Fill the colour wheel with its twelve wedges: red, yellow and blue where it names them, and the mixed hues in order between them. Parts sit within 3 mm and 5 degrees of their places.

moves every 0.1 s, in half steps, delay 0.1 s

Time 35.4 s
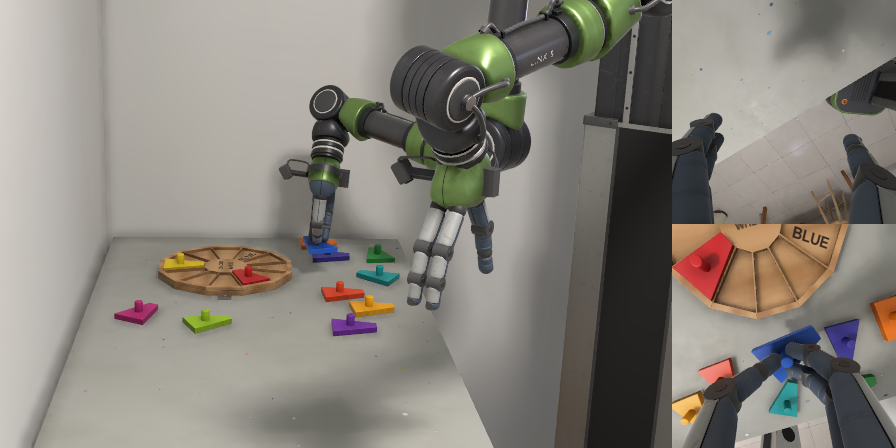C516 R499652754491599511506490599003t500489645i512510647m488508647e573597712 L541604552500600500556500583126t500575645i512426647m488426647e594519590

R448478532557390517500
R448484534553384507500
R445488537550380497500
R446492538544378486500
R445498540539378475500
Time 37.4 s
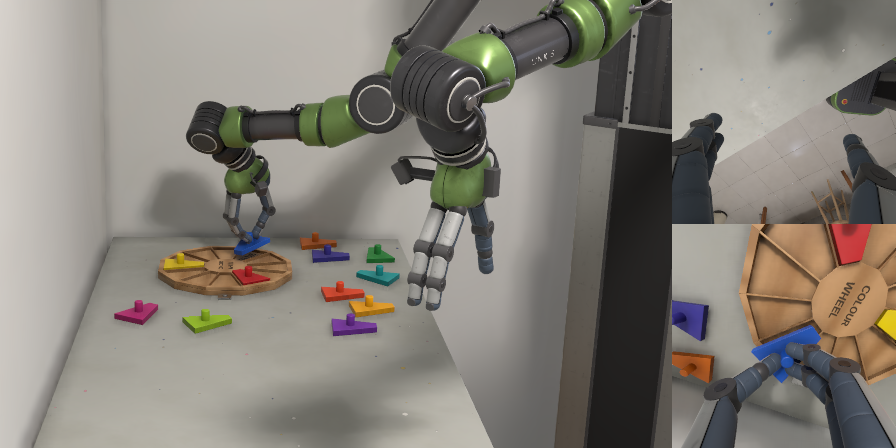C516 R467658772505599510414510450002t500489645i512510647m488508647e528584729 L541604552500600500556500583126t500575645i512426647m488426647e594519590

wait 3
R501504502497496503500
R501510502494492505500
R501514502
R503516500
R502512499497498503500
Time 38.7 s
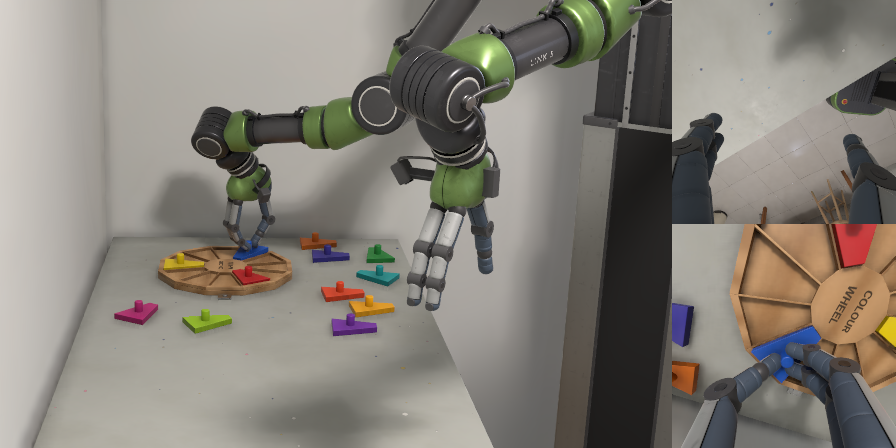C516 R467662772501600503415503447003t500489645i512510647m488508647e529584729 L541604552500600500556500583126t500575645i512426647m488426647e594519590

R504502505t500498500i500502500m500502500
Rt500497500i500503500m500504500
Rt500496500i500504500m500505500
R503498500t500492500i500509499m500512499
Ri500507500m500509500
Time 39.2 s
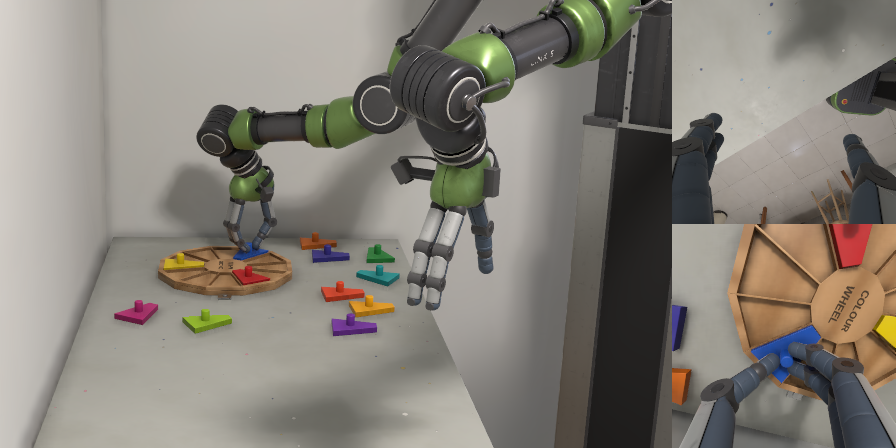C516 R467663772498600497415496447009t500486645i512514647m488511647e530584731 L541604552500600500556500583126t500575645i512426647m488426647e594519590

hold
Ri500501500
R503494500t500499500
R503486500
R506474498
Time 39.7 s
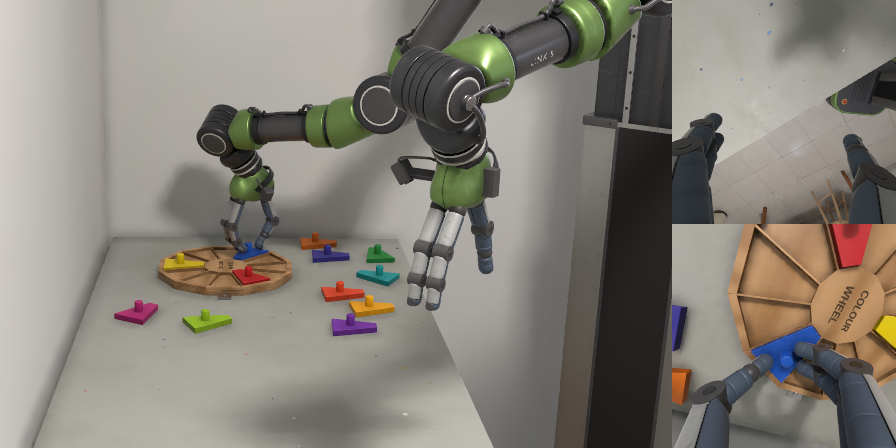C516 R467663772498600497415496447024t500479645i512520647m488520647e530584731 L541604552500600500556500583126t500575645i512426647m488426647e594519590

R510462494500498500500
R521456482500494500500
R537458466500488500500
R557468443502480499500
R577480424502474499500
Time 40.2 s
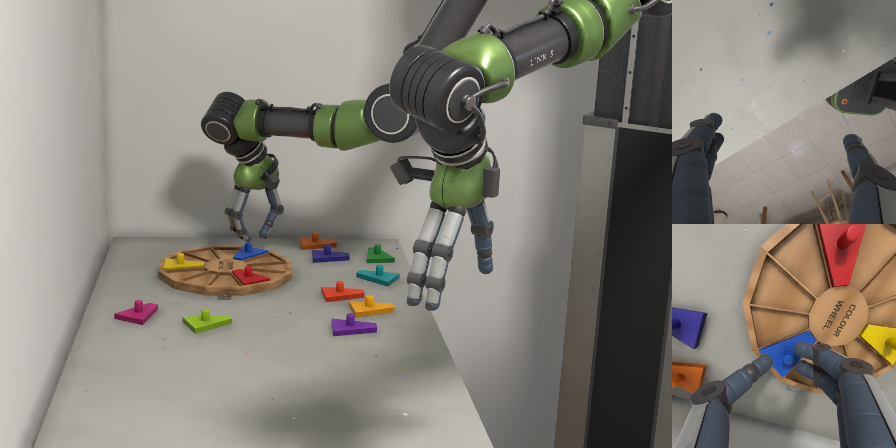C516 R470656769498600497417497444024t500479645i512520647m488520647e535587728 L541604552500600500556500583126t500575645i512426647m488426647e594519590

R594490406502468499500
R603496399502466499500
R609498393502464499500
R609498393502464499500
R609500393502462499500
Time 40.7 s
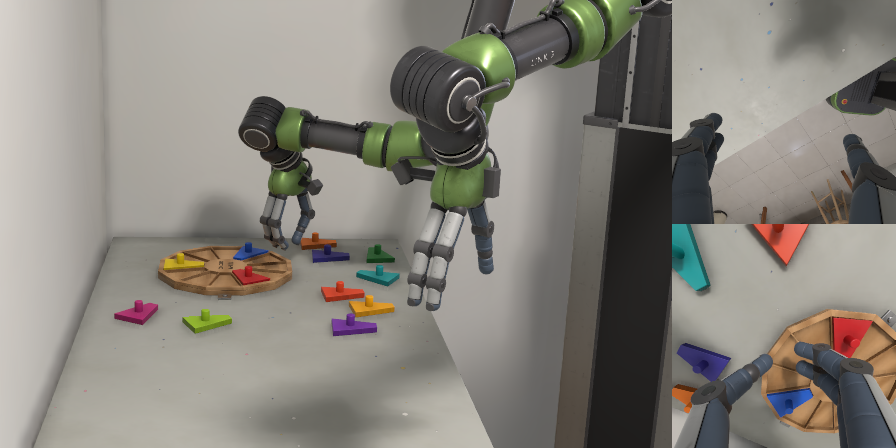C516 R489654750499600499432498427024t500479645i512520647m488520647e558596716 L541604552500600500556500583126t500575645i512426647m488426647e594519590

R606504396502464499500
R597510404502466499500
R583518418500472500500
R563522438500478500500
R543522461500486500500
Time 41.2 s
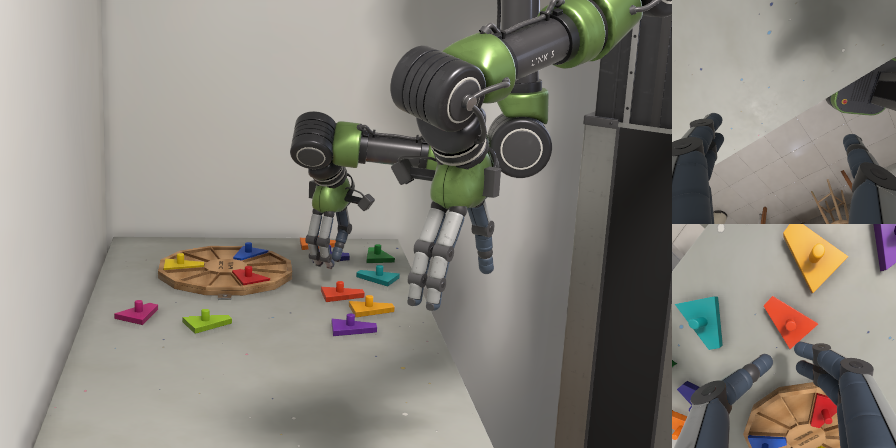C516 R508656730500600500451500413024t500479645i512520647m488520647e584597711 L541604552500600500556500583126t500575645i512426647m488426647e594519590

R526516478
hold
R505504496
hold
hold
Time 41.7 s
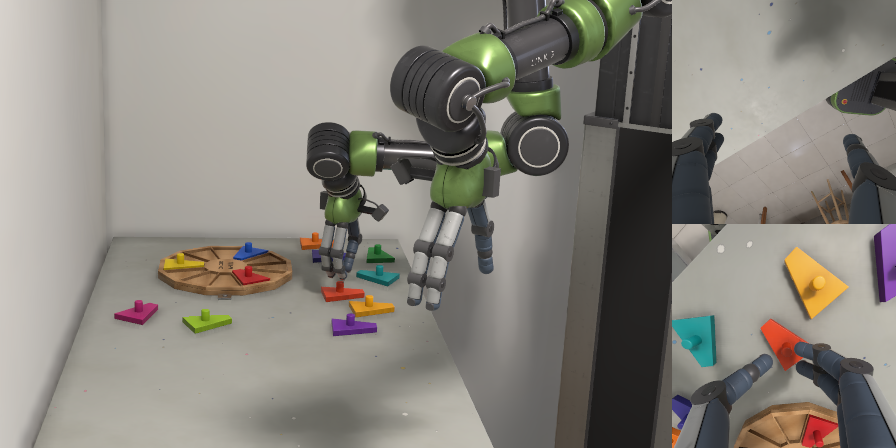C516 R512659726500600500455500411024t500479645i512520647m488520647e590596712 L541604552500600500556500583126t500575645i512426647m488426647e594519590

hold
R501506502
R501516502
R501528502
R501532502t500504500i500496500m500495500
R501530502t500505500i500495500
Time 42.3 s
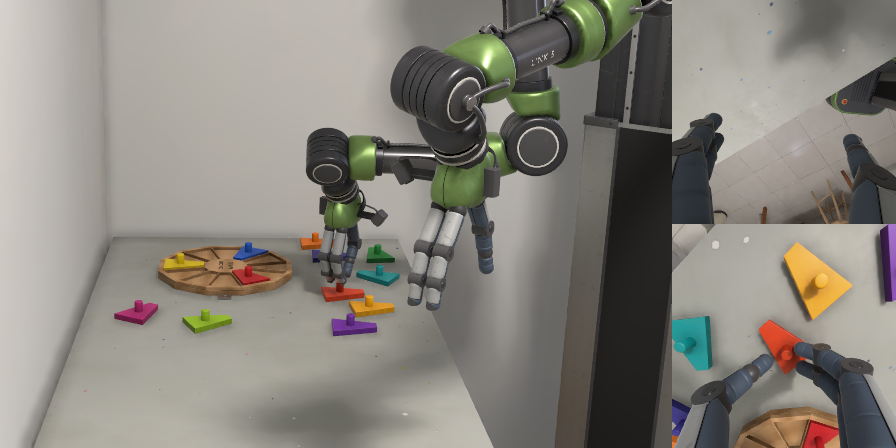C516 R512661726500600500455500411024t500479645i512520647m488520647e590596712 L541604552500600500556500583126t500575645i512426647m488426647e594519590

R501522502m500494500
Rt500505500i500495500m500494500
Rt500505500i500495500m500494500
Rt500505500i500495500m500494500
Rt500505500i500495500m500494500
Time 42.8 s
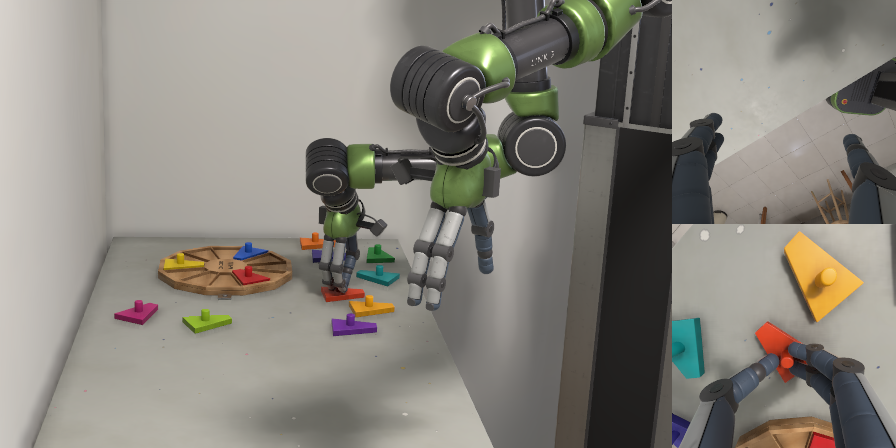C516 R511666726500600500455500411008t500487645i512512647m488512647e589596711 L541604552500600500556500583126t500575645i512426647m488426647e594519590

Rt500502500i500495500m500494500
Rt500502499i500498499m500498499
R503494500t500505498i500496498m500496498
R503484500t500506497i500497498
R498470501500498500500t500507497i500495498m500495498
R494454502498494501500t500506498
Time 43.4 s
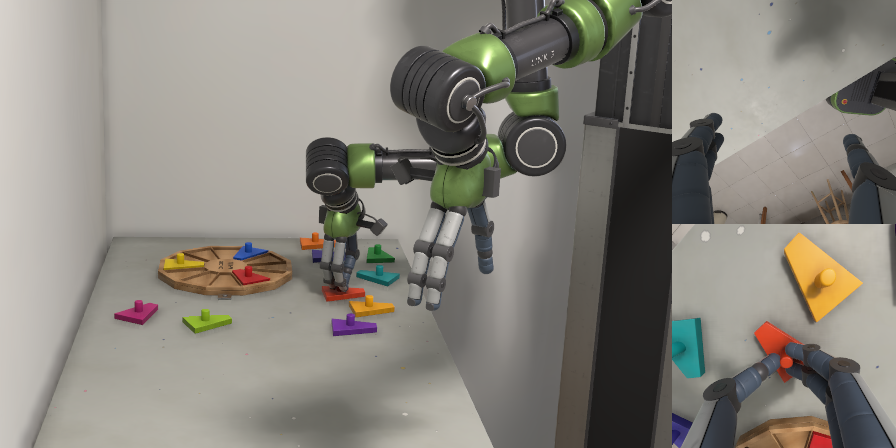C516 R511665726500600500455500411003t500489645i512510647m488508647e589596712 L541604552500600500556500583126t500575645i512426647m488426647e594519590

R483444504498484501500
R466442506500468503500
R441450508500450503500
R418464509498432504500
R400480512497418505500
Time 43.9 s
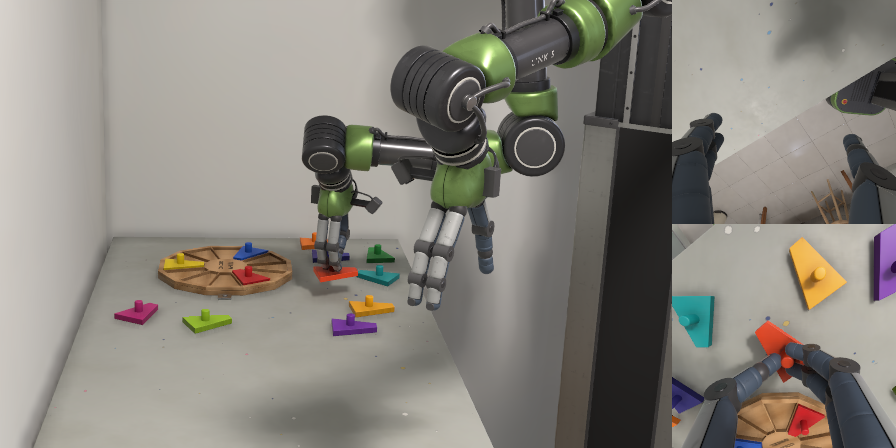C516 R506655727499600500468499405003t500489645i512510647m488508647e588596711 L541604552500600500556500583126t500575645i512426647m488426647e594519590

R390490513495410507500
R385496514495404507500
R383496514495404507500
R383498514495402507500
R383498514494404508500
